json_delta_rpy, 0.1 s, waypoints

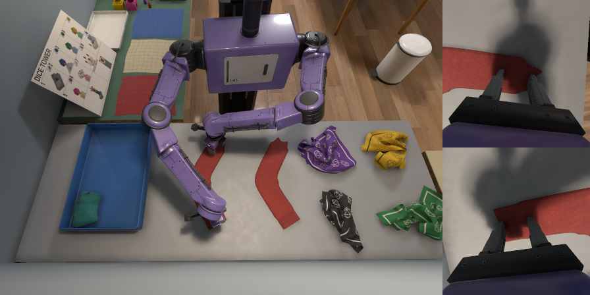R 623 -179 795, 0 0 -100, -93 -38 0, 47. L 320 -153 794, 0 0 -100, -82 58 0, 51. Base. Camera 766 -151 1757, -42 2 -91, 8 100 -1

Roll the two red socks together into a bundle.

{"right": {"position": {"x": -4.3, "y": -3.7, "z": -2.0}, "rotation": {"roll": 0.1, "pitch": 0.2, "yaw": -0.2}, "grip": 0.40}, "left": {"position": {"x": 3.8, "y": -2.3, "z": -2.0}, "rotation": {"roll": 0.1, "pitch": 0.3, "yaw": 0.0}, "grip": 0.43}, "base": {"forward": 0.1, "left": 0.0, "turn_left": 0.0}}
